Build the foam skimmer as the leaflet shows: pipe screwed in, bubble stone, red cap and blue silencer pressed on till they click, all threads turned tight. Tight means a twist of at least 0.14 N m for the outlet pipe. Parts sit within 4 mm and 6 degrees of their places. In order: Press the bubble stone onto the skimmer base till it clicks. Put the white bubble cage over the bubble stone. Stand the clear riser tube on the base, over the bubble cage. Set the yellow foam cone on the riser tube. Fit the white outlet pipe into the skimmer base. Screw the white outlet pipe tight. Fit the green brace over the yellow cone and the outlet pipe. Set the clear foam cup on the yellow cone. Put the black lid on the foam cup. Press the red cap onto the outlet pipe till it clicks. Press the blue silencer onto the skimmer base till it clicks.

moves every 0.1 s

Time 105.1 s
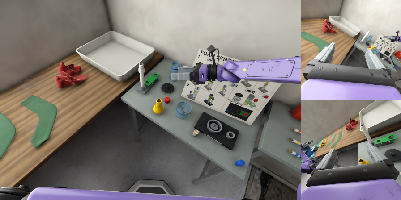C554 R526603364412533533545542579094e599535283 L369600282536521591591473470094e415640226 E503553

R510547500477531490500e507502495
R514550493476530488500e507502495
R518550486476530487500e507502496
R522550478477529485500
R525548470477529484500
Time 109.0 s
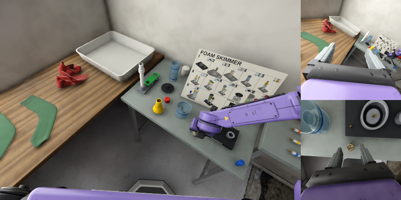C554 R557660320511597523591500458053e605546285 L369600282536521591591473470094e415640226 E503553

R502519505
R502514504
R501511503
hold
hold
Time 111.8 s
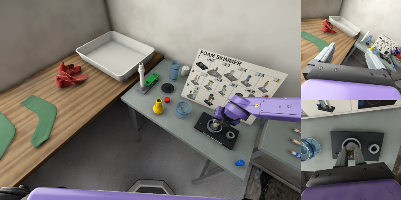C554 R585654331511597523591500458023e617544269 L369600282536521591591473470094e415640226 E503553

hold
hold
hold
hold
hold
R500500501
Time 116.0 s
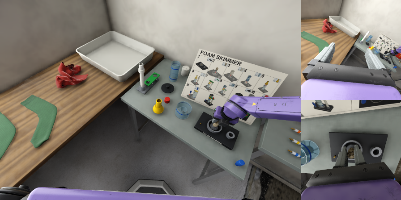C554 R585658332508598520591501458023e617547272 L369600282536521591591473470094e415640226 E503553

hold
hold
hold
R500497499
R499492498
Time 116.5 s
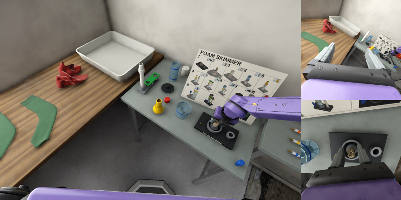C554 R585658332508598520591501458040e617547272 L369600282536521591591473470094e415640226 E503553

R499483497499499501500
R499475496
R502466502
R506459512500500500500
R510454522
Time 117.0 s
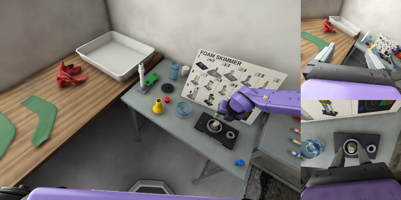C554 R586645334507598520591502459040e618542266 L369600282536521591591473470094e415640226 E503553

R513452529
R514453531
R514456529
R511464524
R508474517
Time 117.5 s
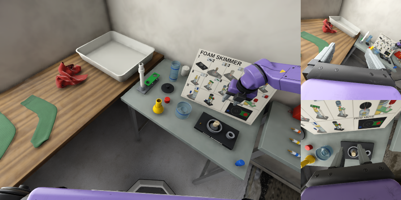C554 R592627345507598520591502459040e617538264 L369600282536521591591473470094e415640226 E503553

R505484510
hold
R501497502
hold
hold
hold
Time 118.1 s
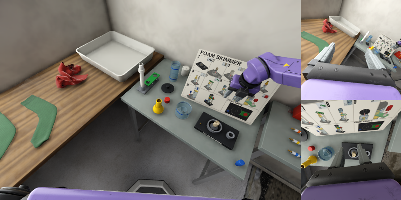C554 R593624347507598520591502459040e616537264 L369600282536521591591473470094e415640226 E503553

B502500495
B505500485
B509500474
R501501501 L501500502 B512500463
R502501501 B516499454
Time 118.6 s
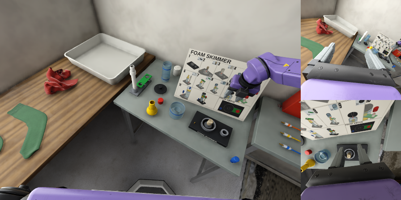C554 R593624347507598520591501459040e615537265 L369600282536521591591473470094e415640223 E503553

L501500502 B519499445
B521499439
R501500500 B523499433
R501500499500501500500 L501500501 B525498426
B527498422
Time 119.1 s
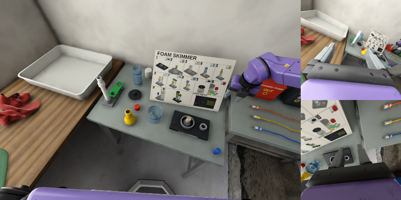C554 R593624347508598520591501458040e615537266 L369600282536521591591473470094e415640222 E503553

B527498421
B527498421
B527498420
B527498422
B526498425
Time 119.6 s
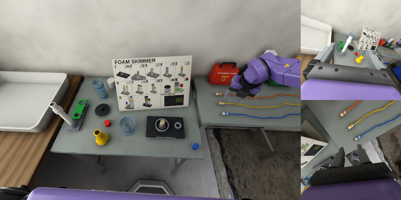C554 R593624346507598520591501458040e615537266 L369600282536521591591473470094e415640222 E503553

B524498430
B522498437
B520499445
B517499453
R499500500 L499500498 B513499462
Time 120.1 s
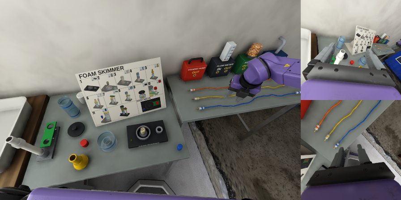C554 R593624346507598520591502458040e615537264 L369600282536521591591473470094e415640224 E503553

B509499471
R499499500 B506499482
B503499491
R498499500500499500500 L499500498
hold
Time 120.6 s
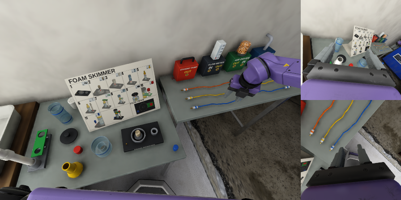C554 R593624347507598520591502458040e616537264 L369600282536521591591473470094e415640226 E503553

hold
hold
hold
L502499499502499499500 B500500500
L504498497505498498500
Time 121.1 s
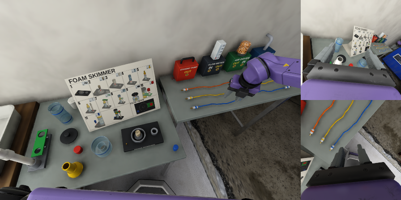C554 R592624347507598520591502459040e616537264 L369600281536520591591473470094e416640226 E503553

L508497494509496496500
L512495492513494495500
L516493490516492493500
L518492489519491493500
L519492489520491493500
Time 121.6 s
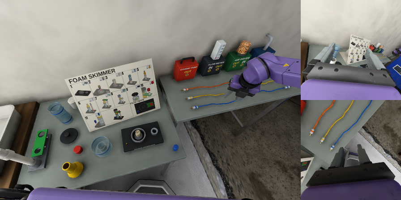C554 R592624347507598520591502459040e616537264 L375598278526497596592471474094e428644235 E503553

L519491489521491493500
L519490491521491493500
L518489494520492493500
L513492497515494495500e526493538
L507495499e510494529
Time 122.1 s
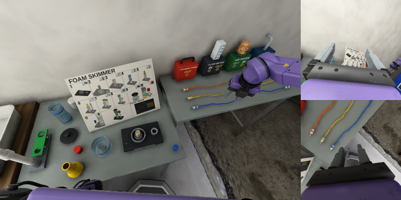C554 R592624347507598520591502459040e616537264 L382594275513469594592469477094e445644252 E503553

L503497501505498499497e502494526
L504492506509497497500
L505488512515494495500e517480552
L505485517519492493500e522471562
L503484519520491493500e523463564
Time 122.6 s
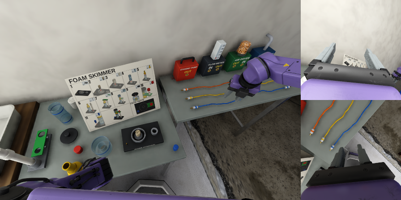C554 R592624347507598520591502459040e616537264 L384590279504452588592468478091e450638270 E503553

L500485520520491492500e522456561
L497486519520491491497e520450557
L496487519521492490500e519445553
L495487519520492490500e517441547
L495487519520493489500e515438541
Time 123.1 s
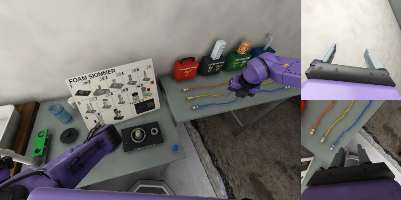C554 R592624347507598520591502459040e616537264 L383584287485429569590461480088e459617294 E503553

L495488518519493488500e513435535
L494489517519494487500e512435529
L494490517519494486497e508433523
L494491517519495486500e504430520
L494491516518496485500e500431514
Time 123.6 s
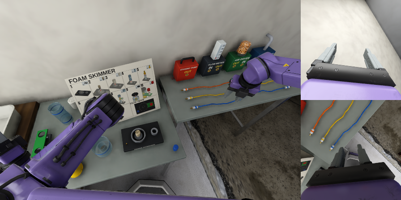C554 R592624347507598520591502459040e616537264 L380580294465418544583451475085e463589307 E503553

Re500500500 L493492516518497485500e495431510
L493492515518497484500e495436503
L493493515518498484500e491435500
L493494515517499483497e488437496
L493495514517499483500e486441492
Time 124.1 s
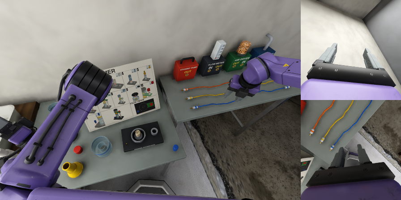C554 R592624347507598520591502459040e616537264 L377577300444420521571440463082e461561308 E503553

L493495514516499483500e487446489
L493496514516499483500
L494496514516500483500
L494497514517500483500
L494498515517500482500
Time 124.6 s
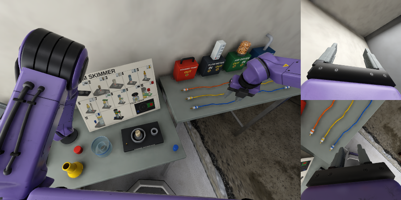C554 R592624347507598520591502459040e616537264 L375576306425434502556435449082e455539303 E503553

L494498515516501482500
L494499515516501482497
L495499515516501482500
L495500516516501482500
L495500516516501482500
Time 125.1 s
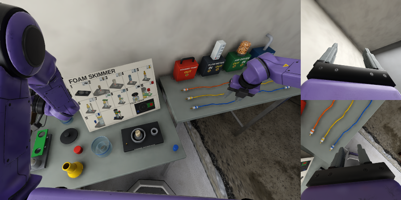C554 R592624347507598520591502459040e616537264 L372576313410457490538436433079e446524294 E503553

L495501516516501482500
L496501516516501482500
L496501517516501482500
L497502518515501482500
L497502518515500482500
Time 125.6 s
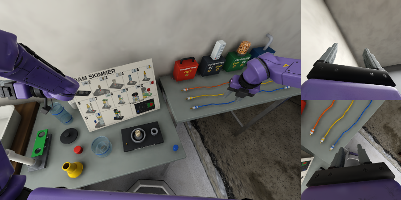C554 R592624347507598520591502459040e616537264 L371576320402486484521446418079e435514285 E503553

L497503519515500481500
L498503520516501481500e465493479
L498504520516501481500
L499504521515500481500
L499505522515500481500
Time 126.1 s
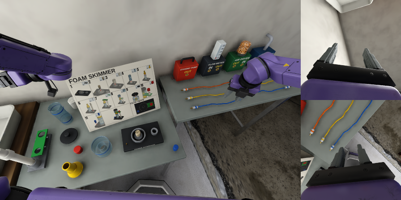C554 R592624347507598520591502459040e616537264 L370577329403517485508462408079e421511276 E503553

L499506523515500481500
L500507524515499481500
L501508525514499481500
L502509526513498480500
L503511527513498480500
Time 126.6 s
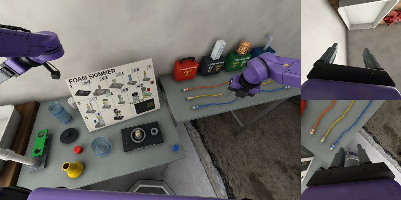C554 R592624347507598520591502459040e616537264 L371581339412546489502481402079e408514273 E503553

L504514529512497479500
L505517529512497479500
L507521529511496479500
L508524529510495478500
L510528528508494478500
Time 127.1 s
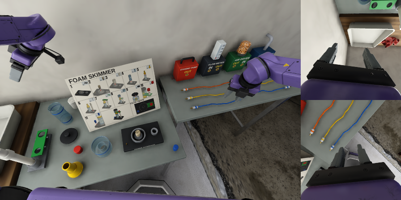C554 R592624347507598520591502459040e616537264 L373589352431572494505496400079e398522276 E503553

L511531527507494478500
L513535526506494478500
L514537525505493477500
L514539524504493477500
L513540522504493477500
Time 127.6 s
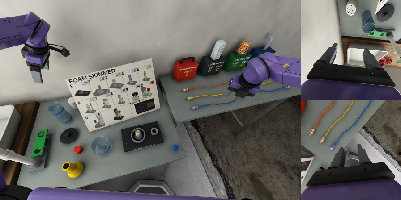C554 R592624347507598520591502459040e616537264 L379604363459591494515500401079e393534284 E503553

L513542521504493477500
L512543518504492477500
L511543514504492477500
L509543510505493478500
L507544506505495482500
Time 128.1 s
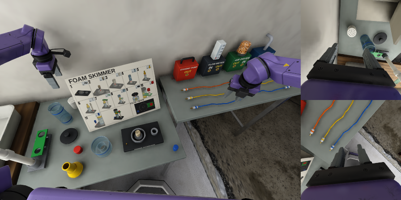C554 R592624347507598520591502459040e616537264 L383620369488599496525499403079e389547289 E503553

L505542503504496487500
L503535501
L502526500
L501515500501500499500
hold
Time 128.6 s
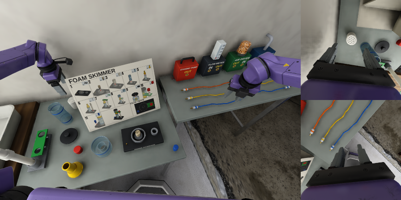C554 R592624347507598520591502459040e616537264 L384634370500600500528500404079e386555289 E503553

hold
L500500499
hold
hold
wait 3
L500505500
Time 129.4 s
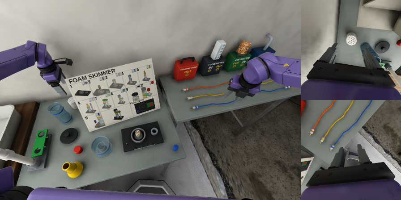C554 R592624347507598520591502459040e616537264 L384634370500600500528500404079e385555289 E503553

L500512499
L499523499
L499532498
L499538498
L499541498
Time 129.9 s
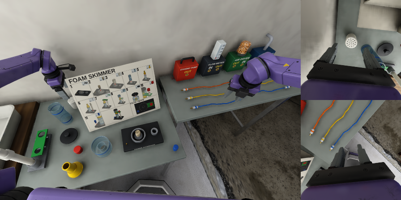C554 R592624347507598520591502459040e616537264 L384644369500600500528500404079e386559291 E503553

L498542498
L499541498
L499537499
L499532499
L500524500
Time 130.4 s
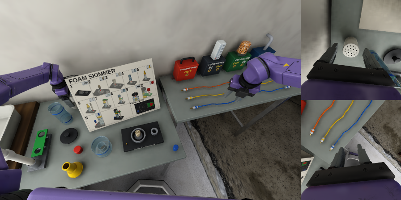C554 R592624347507598520591502459040e616537264 L384660368500600500528500404079e387567294 E503553

L500516500
L500509500
hold
hold
hold
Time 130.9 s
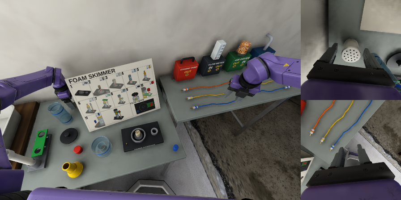C554 R592624347507598520591502459040e616537264 L384665368500600500528500404079e388570295 E503553

L500500499500501500468
hold
hold
hold
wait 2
L500493500
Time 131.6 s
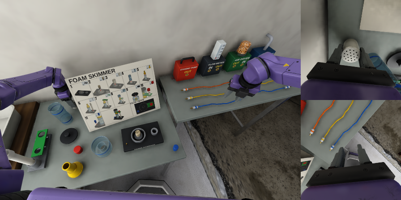C554 R592624347507598520591502459040e616537264 L384665368500600500527500404050e388570294 E503553

L500484500
L501468498
L502454496
L503442494
L503435493
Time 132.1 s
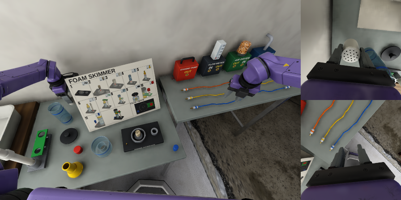C554 R592624347507598520591502459040e616537264 L384651367500600500527500404050e385562290 E503553

L504431493
L504430492
L504430492499501500500
L505430491499503500500
L507430491499506500500
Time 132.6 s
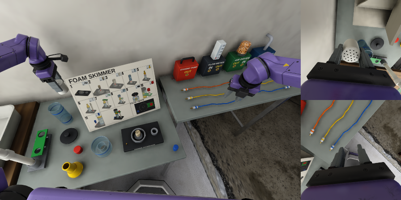C554 R592624347507598520591502459040e616537264 L386622364500600500526500404050e381550282 E503553

L509430490500510500500
L514432488500515500500
L520436485500519500500
L533451481499522500500
L544468477499524500500e503481486
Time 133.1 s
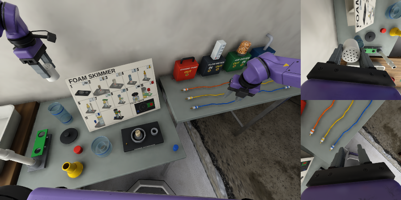C554 R592624347507598520591502459040e616537264 L392595359500600501505501400050e382540275 E503553

L554488475499525500500
L559500474499525500500
L561507473499524499500
L562509473499524499500
L562511473500524499500
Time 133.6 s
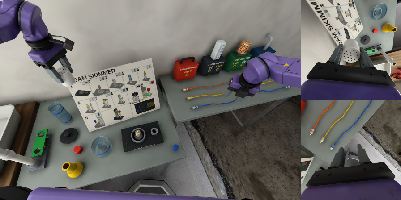C554 R592624347507598520591502459040e616537264 L416593348500600500470500405050e382536271 E503553

L562512473500525500500
L562514473500525500500
L561517473499525499500
L558523474499525499500
L555530475499525499500
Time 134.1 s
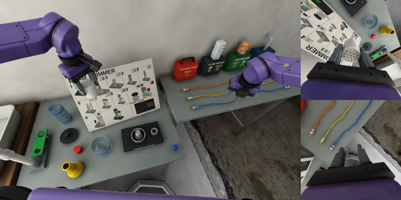C554 R592624347507598520591502459040e616537264 L441600337499600500438499421050e386534276 E503553

L551538476500524499500
L547544477500524499500
L545547478500524499500
L544549479500525499500
L544550479500523499500
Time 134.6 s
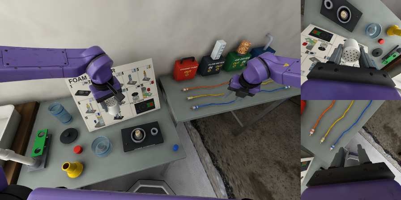C554 R592624347507598520591502459040e616537264 L461617328499600500415499448050e394536286 E503553

L545550478500521499500
L545550477500518499500
L544549478500514499500
L536546482500509499500
L527542486
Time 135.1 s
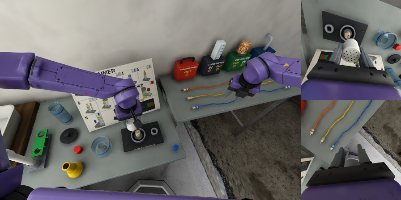C554 R592624347507598520591502459040e616537264 L479638319499600500405499470050e409541300 E503553

L516537492500502498500
L509534495
L504528498
L501523499
L500514499
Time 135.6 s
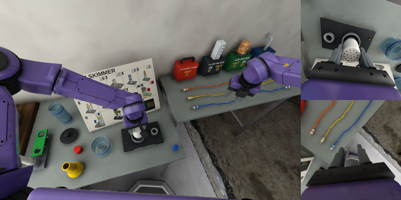C554 R592624347507598520591502459040e616537264 L483652317500600500404500471050e415549306 E503553

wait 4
L500500500
hold
hold
L500501500
L500503500
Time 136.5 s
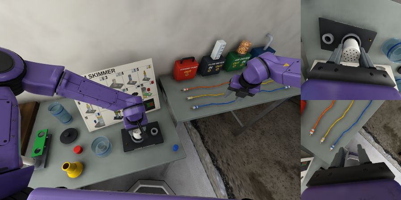C554 R592624347507598520591502459040e616537264 L483653317500600500404500471050e415550306 E503553

L500505499
L500506500
L500507500
L500507500
L500506500
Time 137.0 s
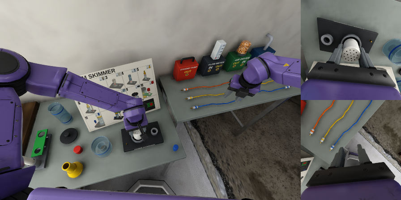C554 R592624347507598520591502459040e616537264 L483656317500600500404500471050e416551307 E503553

L499506500
L499506500
L500506500
L500506500
L500506500
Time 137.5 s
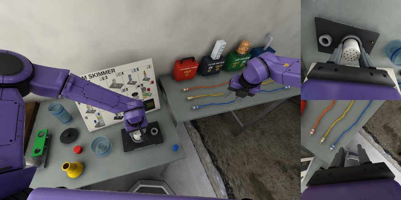C554 R592624347507598520591502459040e616537264 L483659317500600500404500471050e417553308 E503553

L500506499
hold
L500500500
hold
hold
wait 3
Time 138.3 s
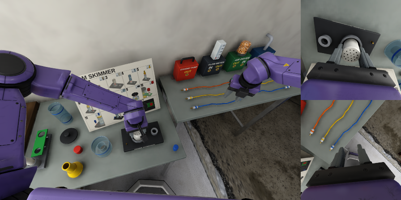C554 R592624347507598520591502459040e616537264 L483659317500600500404500471050e417553308 E503553

L500500500500500500517
hold
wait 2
L500499499
L500495499
L500489500
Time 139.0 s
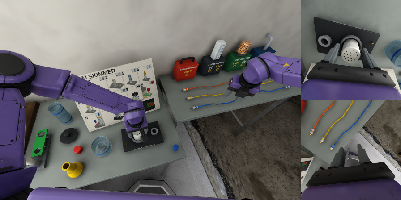C554 R592624347507598520591502459040e616537264 L483659317500600500404500471067e417553308 E503553

L500480500
L500472500
L500466500
L500464500
L500470499
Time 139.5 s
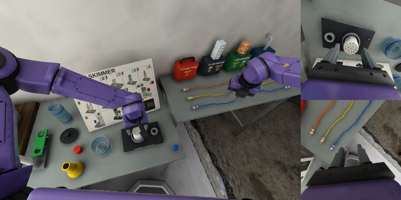C554 R592624347507598520591502459040e616537264 L483648317501600500404501471067e414547305 E503553

L499479499
L500489500
L500495500
hold
hold
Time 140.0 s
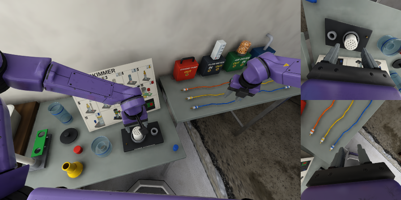C554 R592624347507598520591502459040e616537264 L483642317500600500404500471067e412544303 E503553

hold
B498500505
B493500519
R499499500 B487500538
L498499498500500500500 B481499554
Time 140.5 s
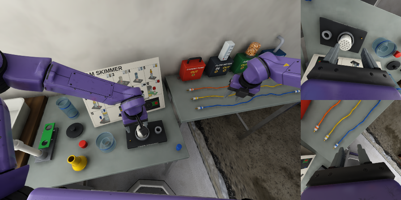C554 R592624347507598520591502459040e616537262 L483642316500600500404500471067e413544305 E503553

R496498499 L497499498 B478499563
B477499564
B479499558
B483499548
B489499532
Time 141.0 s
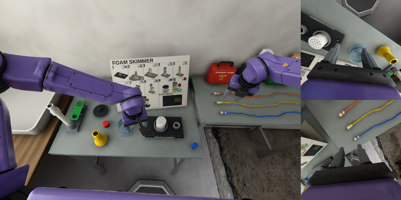C554 R592624347507598520591501459040e617537264 L483642317500600500404500471067e413544305 E503553

R502501501
R503501500
R503501500 L502501502
hold
hold
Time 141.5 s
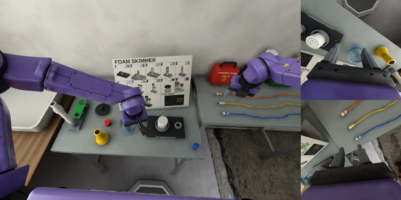C554 R592624347507598520591502459040e616537264 L483642317500600500404500471067e412544303 E503553

hold
hold
L500500500
hold
hold
